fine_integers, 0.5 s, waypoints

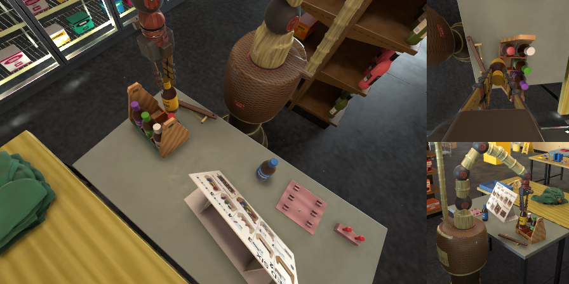R 481 -188 287, -1 1 -100, 100 -7 -1, 29. Base. Camera 795 222 812, -39 -22 -89, -60 79 6
48057,-18811,28727,-22877,-21413,5,2853,0,0,0

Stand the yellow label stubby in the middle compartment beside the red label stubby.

52158,-20205,25517,-23670,-20623,-19,0,2,-13,-2
